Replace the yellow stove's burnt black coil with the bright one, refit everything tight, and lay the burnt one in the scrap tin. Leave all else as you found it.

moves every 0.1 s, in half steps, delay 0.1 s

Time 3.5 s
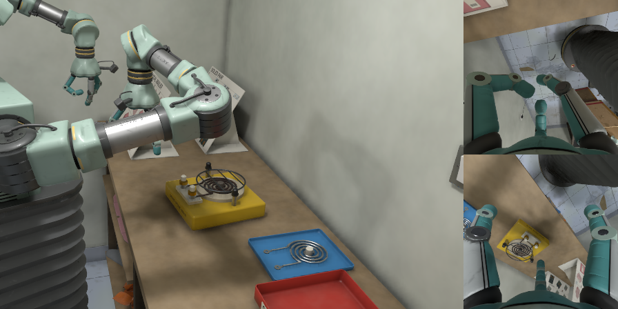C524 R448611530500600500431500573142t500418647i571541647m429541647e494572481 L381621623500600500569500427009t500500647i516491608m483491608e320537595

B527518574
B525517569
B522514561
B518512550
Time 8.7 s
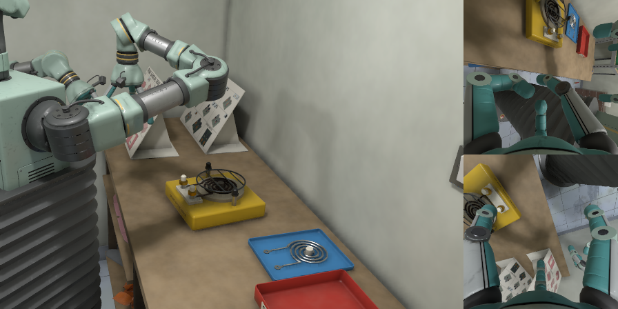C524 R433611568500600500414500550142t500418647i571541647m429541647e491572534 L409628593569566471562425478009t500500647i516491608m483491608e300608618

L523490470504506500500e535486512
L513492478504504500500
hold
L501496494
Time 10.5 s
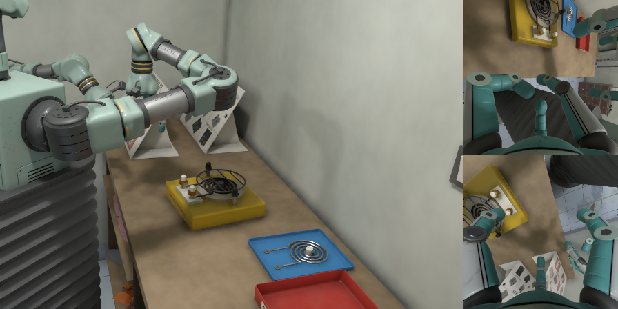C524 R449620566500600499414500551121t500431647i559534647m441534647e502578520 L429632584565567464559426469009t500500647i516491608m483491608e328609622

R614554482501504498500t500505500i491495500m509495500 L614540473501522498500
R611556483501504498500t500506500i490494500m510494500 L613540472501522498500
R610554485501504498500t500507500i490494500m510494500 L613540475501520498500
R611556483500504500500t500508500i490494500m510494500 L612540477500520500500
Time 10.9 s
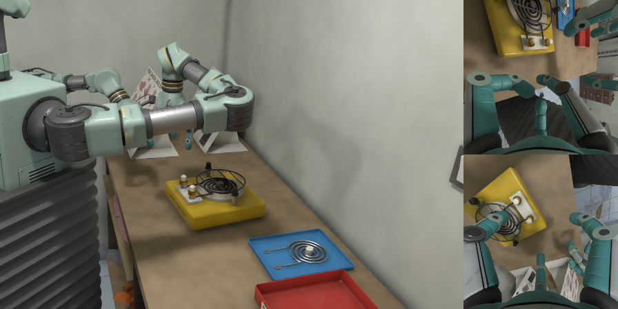C524 R470630564500600500415500553099t500439647i548528647m452528647e509584504 L451640579560567456554426460009t500500647i516491608m483491608e351613619

R613554484500504500500t500508500i490494497m510494497 L611542476500518500500
R611556483501504498500t500508500i490494494m510494494 L602546478501514498500
R610554485501504498500t500508500i490494490m510494490 L573550484501510498500
R608556484501504498500t500508500i489494488m511494488 L538550491
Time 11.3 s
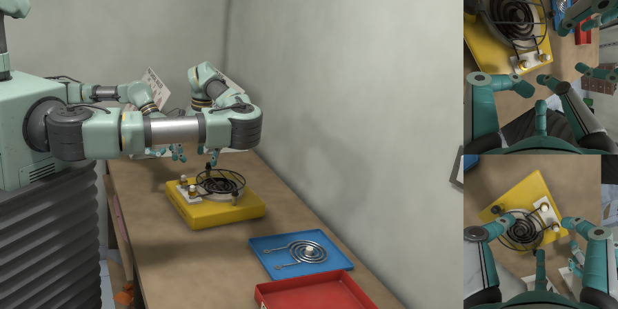C524 R492641561499600500417499555073t500448647i535520643m465520643e512590492 L471648575554567449549426455009t500500647i516491608m483491608e370616610

R607556485501504498500t500512494i490494491m510494491 L511534497
R602558487t500512491i490495495m510495495
R574558489499502497500t500511489i491495499m509495499
R544556494t500512491i495497500m505497500
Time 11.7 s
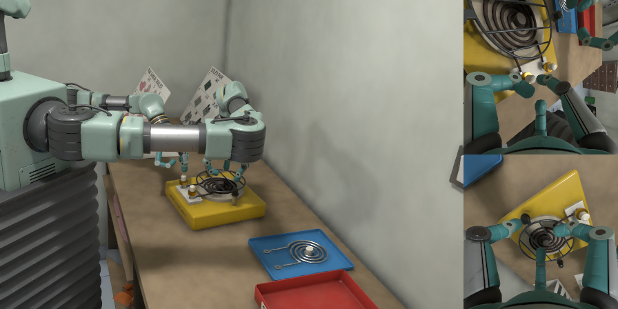C524 R511652558499600500418500557045t500462640i524514633m476514633e513594487 L474654574553567448548426454009t500500647i516491608m483491608e372618608

R516538496501502498500t500509494i496498500m504498500
Rt500508497
Rt500505499
Rt500505500
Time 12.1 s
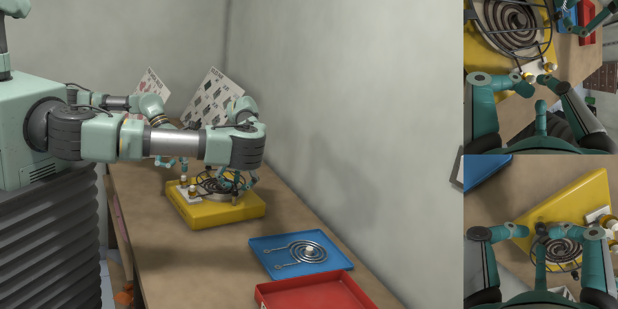C524 R516659557500600500418500558031t500473633i519511633m481511633e513597486 L475654574554567448548426454009t500500647i516491608m483491608e372618608

Rt500505500
Rt500504498i497498498m503498498
Rt500502500i500499500m500499500
R496494500
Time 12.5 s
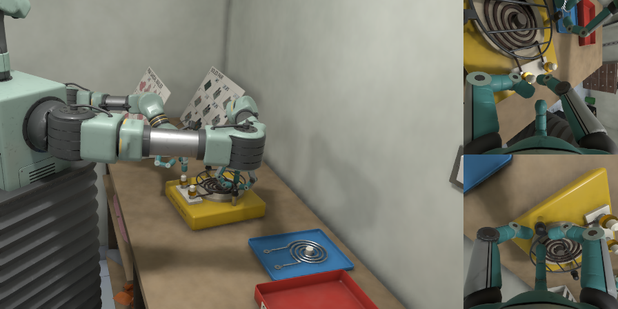C524 R515659557500600500418500558025t500479632i517510632m483510632e513597486 L474654574554567448548426454009t500500647i516491608m483491608e372618608

L494496499
R495494501
Ri500501500m500501500 L495498501
R496496500
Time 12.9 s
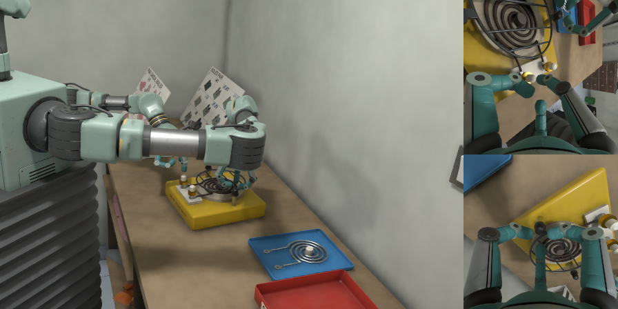C524 R515659558500600500418500558025t500479633i518510632m482510632e513597487 L474654574554567448549426454009t500500647i516491608m483491608e372618609

hold
hold
R499510495 L497504493
R501522491 L499512490
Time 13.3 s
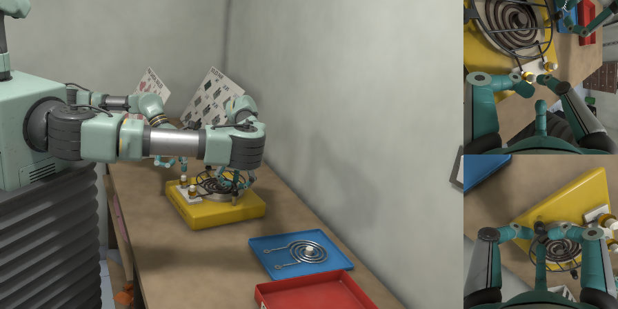C524 R515659557500600500418500558026t500479633i518511632m482511632e513597487 L474655574554567448548426454009t500500647i516491608m483491608e372619608

R500530493 L498518492
R498524496 L498522496
R497514498 L496524500
L496528500
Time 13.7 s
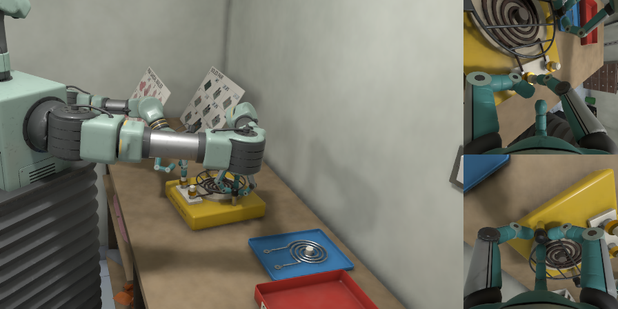C524 R515664556500600500419500558026t500479633i518511632m482511632e513600486 L474658573554567448548425454010t500501647i516491608m483491608e372621608

L496532500
L497538498
L499538497
hold
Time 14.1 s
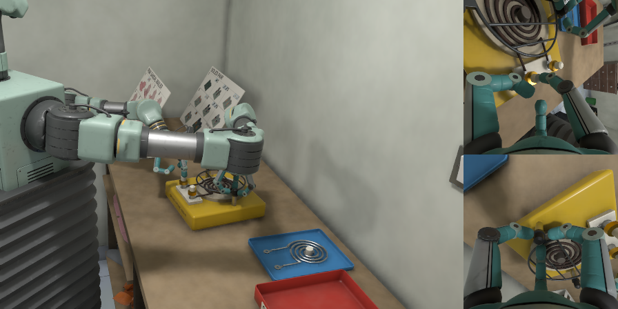C524 R515664556500600500418500558026t500479633i518511632m482511632e513600486 L474660574555565448547424454013t500506649i516491608m483491608e371623607

Lt500491497
L501532494t500490496
Lt500489496
Lt500488495
Lt500487495
R503500499 Lt500486495
R504500500 Lt500485495
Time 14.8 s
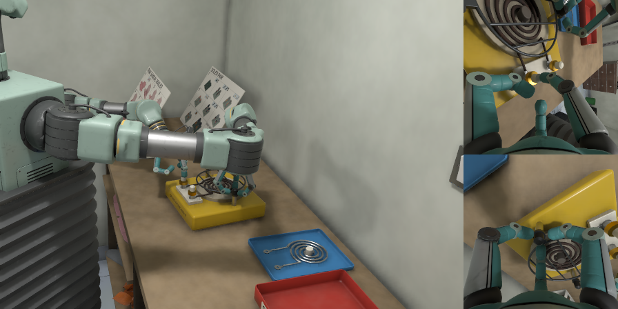C524 R515664556500600500418500558026t500479633i518511632m482511632e513600486 L474660574555565448547424455013t500506649i516491608m483491608e371623607

Lt500487495
R503500499 Lt500485494
hold
Lt500485493
Lt500485493
Rt500505500i496497500m504497500
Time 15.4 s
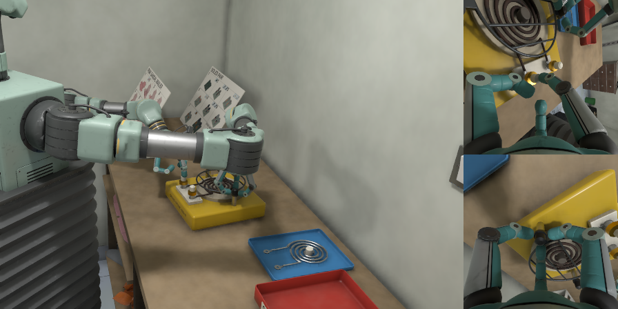C524 R515664556500600500418500558026t500479633i518511632m482511632e513600486 L474659574555565448546424455012t500504649i516491608m483491608e371623607

Lt500484492
Rt500505500
Rt500504500i496498500m504498500 Lt500483491
Rt500504500i496498500m501500500
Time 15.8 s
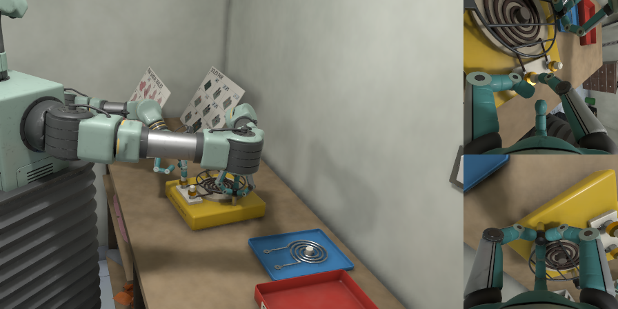C524 R515664556500600500418500558016t500485633i514508633m486508633e513600486 L474659574555565448546424455011t500503649i516491608m483491608e371623607

Rt500499500i496498500 Lt500483491
Rt500500499i500500499m501499499 Lt500482490
Rt500507495i491495493m511493493
Rt500515489i483490484m519489484 Lt500482489
Rt500516489i480488483m521488482 Lt500481489
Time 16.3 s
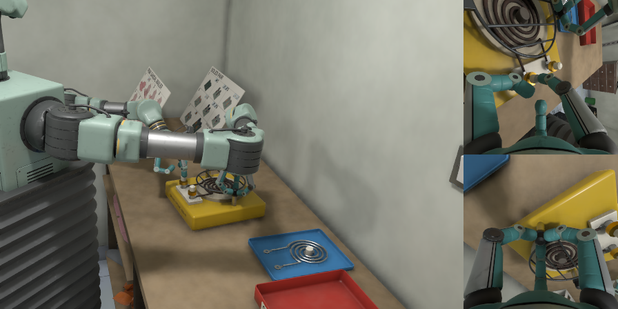C524 R515664556500600500418500558012t500486632i511507632m487508632e513600486 L474659574555565448546424455011t500502648i516491608m483491608e372623607

R500496500i481489483 Lt500481489
R500490500i480489483m521488482 Lt500481489
R500486500t500516488i479488481m522487480
R500478500t500518486i477486477m524486476
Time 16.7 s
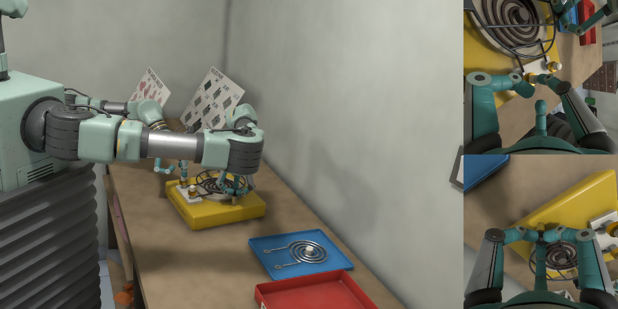C524 R515664556500600500418500558011t500487632i511507632m487508633e513600486 L474659573555565448546424455010t500501647i516491608m483491608e372623607

R500472500t500519484i475485473m526484472 Lt500481488
R500476500
R499482502
R501480503
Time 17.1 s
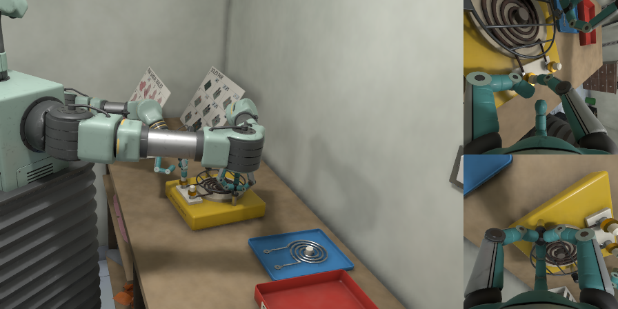C524 R516660556500600500419500558011t500487632i511507632m487508632e513598486 L475659573555565448546424454009t500500646i516491608m483491608e372622607

R499480502 Lt500481489
hold
hold
hold
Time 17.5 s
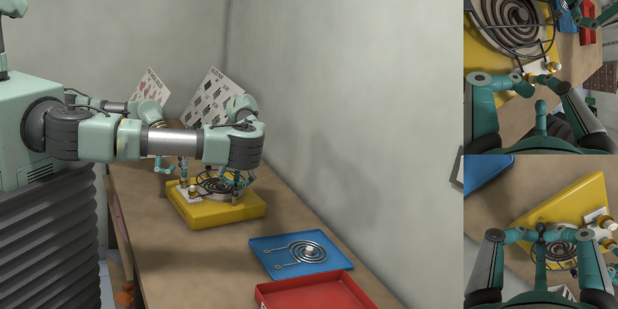C524 R516657556500600500418500558011t500487632i511507632m487508632e513597486 L474659573555565448546424454009t500500647i516491608m483491608e372622607

hold
hold
hold
R498500503
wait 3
R500496481500502500500 Lt500480488
R501496461500504500500t500517487i478487479m524487478
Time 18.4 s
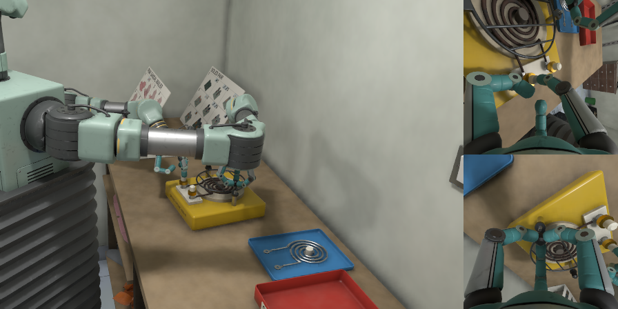C524 R515657556500600500418500558011t500487632i511507632m487508632e513597486 L474659573555565448546424454009t500500647i516491608m483491608e372622607

R500514430500508500500t500513490i482490484m520489483
R499536408499512502500t500511491i484491486m518490485
R499554394499516502500t500510493i486492488m516491487
R500556392499518502500t500509494i487493490m515492489
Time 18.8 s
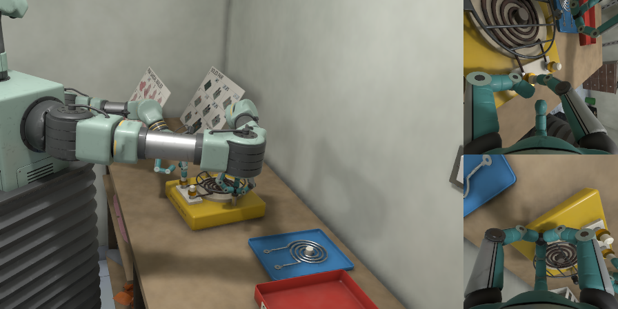C524 R515661543500600500422500562011t500487632i511507632m487508632e513599471 L475659573555565448546424454009t500500647i516491608m483491608e372622607

R500556392500518500500t500508495i488494491m514493490
R500556392500518500500i489494491m513493490
R498558391500518500500t500507495i489494492
R499560394500518500500m512494491
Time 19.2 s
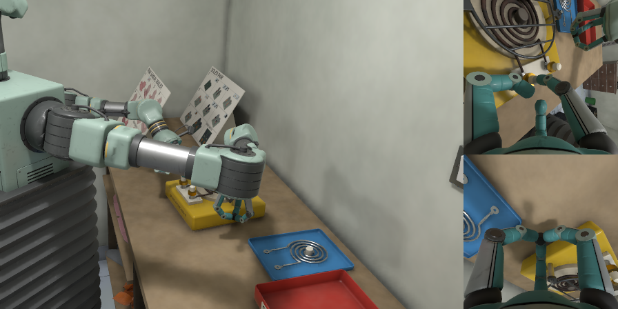C524 R515672523500600500430500571011t500487632i511507632m487508632e510600452 L475659573555565448546424454009t500500647i516491608m483491608e372622607

R499564413500514500500i490495492
R499566436500510500500t500507496
R499556467m511494492
R499542486i490495493
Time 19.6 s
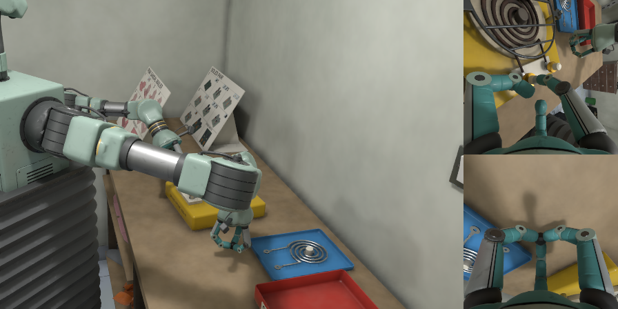C524 R515684508500600501436500577011t500487632i511506632m488508632e507599443 L475659573555565448546424454009t500500647i516491608m483491608e372622607

hold
R500508500
hold
hold
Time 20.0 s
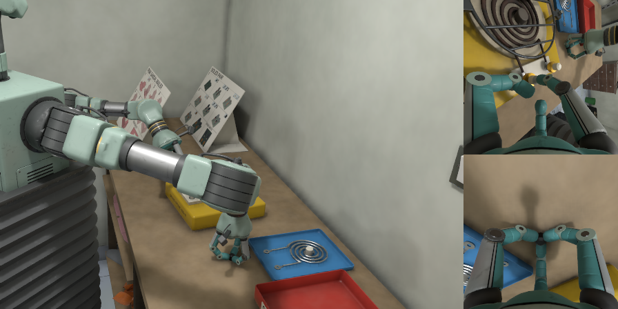C524 R515688506500600501436500577011t500487632i511506632m488508632e507600443 L475659573555565448546424454009t500500647i516491608m483491608e372622607

hold
R499498502t500503498i495498497m506497496
R499496502t500501500i499500500m501500500
Rt500498500i501501500m499501500
R501494503t500497500i502501500m498501500 Lt500481488
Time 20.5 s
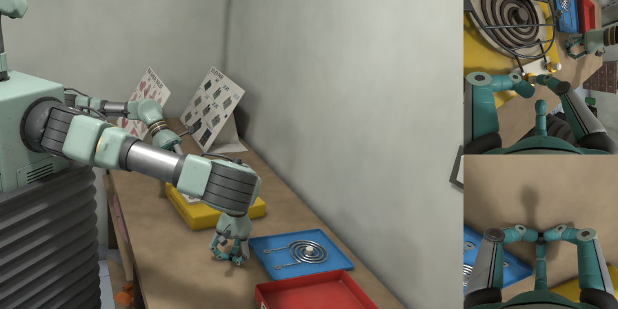C524 R515688507500600501436500577014t500486633i512507633m486509633e507600443 L475659573555565448546424454009t500500647i516491608m483491608e372622607

R500492500t500496499i503502499m497501499
R499488502t500495500i505503500m495502500
R499472502m496501500
R495456509m498501500
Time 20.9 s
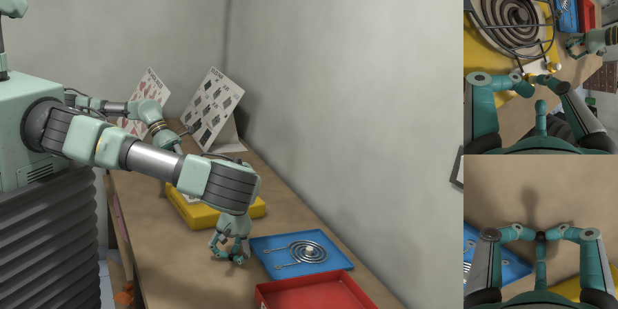C524 R515686507500600500436500577023t500481632i517510632m482511633e507599443 L475659573555565448546424454009t500500647i516491608m483491608e372622607

R481444531
R464444555t500499500
R450444579
R443448590e524508576
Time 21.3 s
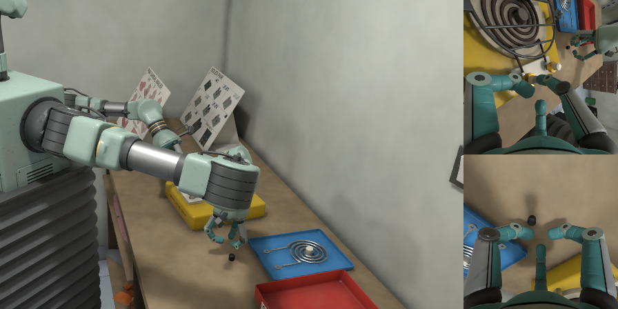C524 R510676515500600501436500577025t500479632i518510633m482511632e508599447 L475659573555565448546424454009t500500647i516491608m483491608e372622607

R440448595
R440448595
R441450593 Lt500481489
R441450593
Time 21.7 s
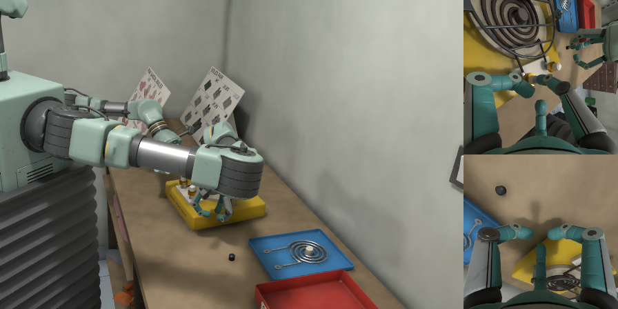C524 R499666532500600501436500577025t500479632i518510633m482511632e512600464 L475659573555565448546424454009t500500647i516491608m483491608e372622607

R441450593
R440450595
R442456591
R448466581 Lt500481488
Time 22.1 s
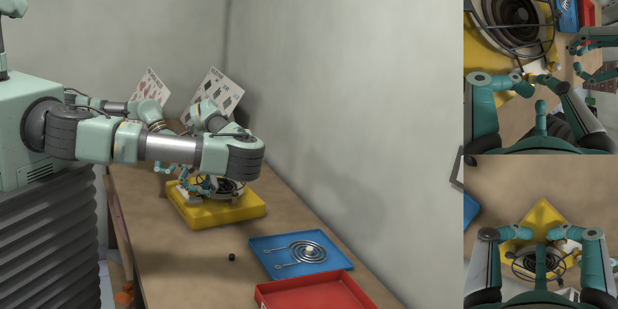C524 R488657549500600500436500577025t500479632i518510633m482511632e513600484 L474659573555565448546424454009t500500647i516491608m483491608e372622607

R463492557
R480516532
R493522512
R498512503
